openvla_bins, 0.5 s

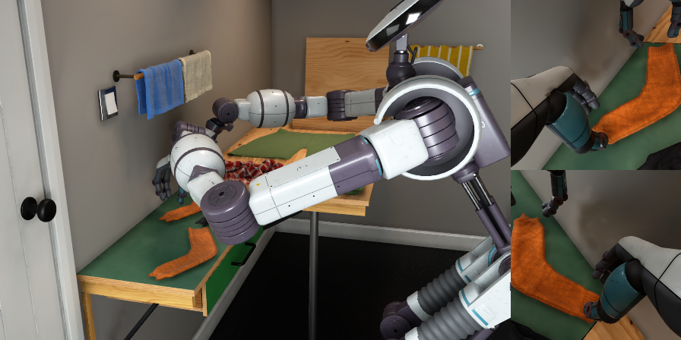R -211 14 2033, 3 95 32, -98 9 -19, 49, tips 21 23 153, 30 93 155, 6 93 154. L -266 84 1812, 1 95 31, 73 20 -65, 50, tips 21 -23 153, 30 -93 154, 6 -93 154. Base. Camera 1491, -2 -95 -31

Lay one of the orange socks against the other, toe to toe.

129 158 138 128 128 128 107 128 128 128 128 128 128 128 128 128 128 158 137 128 128 128 107 128 128 128 128 128 128 128 128 128 128 128 128
